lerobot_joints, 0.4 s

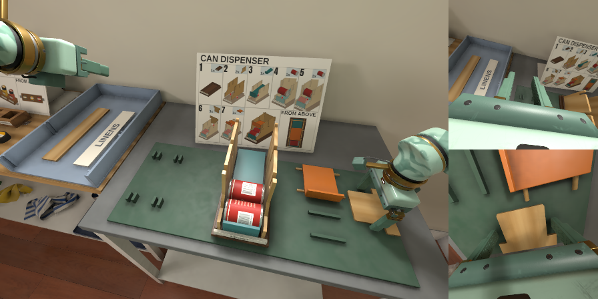R joints 96 56 -107 100 -120 84 -70, 487 -312 27, 0 1 -100, 100 1 0, 110. L joints 103 86 -73 132 86 -81 75, 503 367 325, 82 1 -57, 2 -100 0, 36. Torso joints 291. Base. Camera 163 16 507, 67 14 -73, 20 -98 0
{"right_j1.pos": 96.0, "right_j2.pos": 56.2, "right_j3.pos": -106.6, "right_j4.pos": 100.3, "right_j5.pos": -119.7, "right_j6.pos": 84.2, "right_j7.pos": -69.7, "right_grip.pos": 100, "left_j1.pos": 103.1, "left_j2.pos": 85.8, "left_j3.pos": -72.9, "left_j4.pos": 132.0, "left_j5.pos": 86.0, "left_j6.pos": -81.1, "left_j7.pos": 74.7, "left_grip.pos": 33, "t1.pos": 291.0, "forward.pos": 0.0, "left.pos": 0.0, "turn_left.pos": 0.0}

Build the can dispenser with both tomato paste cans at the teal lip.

{"right_j1.pos": 95.0, "right_j2.pos": 55.9, "right_j3.pos": -106.6, "right_j4.pos": 99.6, "right_j5.pos": -119.9, "right_j6.pos": 83.2, "right_j7.pos": -69.4, "right_grip.pos": 100, "left_j1.pos": 103.1, "left_j2.pos": 85.8, "left_j3.pos": -72.9, "left_j4.pos": 132.0, "left_j5.pos": 86.0, "left_j6.pos": -81.1, "left_j7.pos": 74.7, "left_grip.pos": 33, "t1.pos": 291.0, "forward.pos": 0.0, "left.pos": 0.0, "turn_left.pos": 0.0}
